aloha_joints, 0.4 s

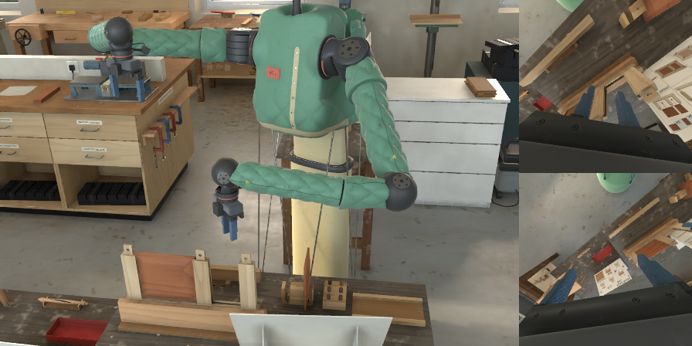R joints 97 61 -78 120 -78 103 -119, 640 -299 675, 0 0 -100, 0 100 0, 110. L joints 51 39 -63 111 62 -99 37, 694 136 316, 1 0 -100, 42 91 0, 38. Torso joints 924. Base. Camera 1814 1067 1231, -73 -53 -44, -57 82 -4
[0.889, 0.688, -1.098, 1.942, 1.080, -1.735, 0.654, 0.34, 1.686, 1.072, -1.361, 2.101, -1.369, 1.806, -2.083, 1.00, 0.924, 0.000, 0.000, 0.000]

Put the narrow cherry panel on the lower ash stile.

[0.746, 0.830, -1.043, 2.081, 1.041, -1.697, 0.951, 0.34, 1.685, 1.073, -1.362, 2.100, -1.370, 1.806, -2.086, 1.00, 0.924, 0.000, 0.000, 0.000]
